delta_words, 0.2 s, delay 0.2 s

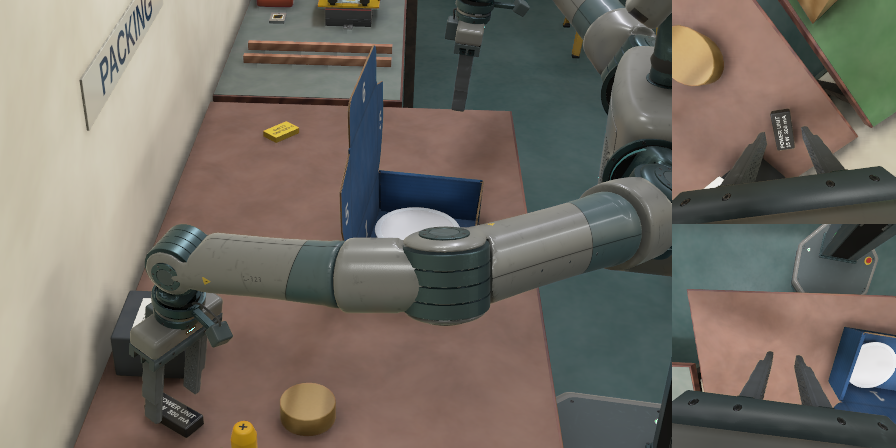R 237 879 1815, -8 100 2, -19 0 -98, 40. L -231 996 1101, -14 99 11, -61 0 -80, 65. Base. Camera 1041, 0 54 84, 100 0 0

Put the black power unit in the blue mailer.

R right 0 L left 1 down 28 away 1 tipaway 0 B500500500
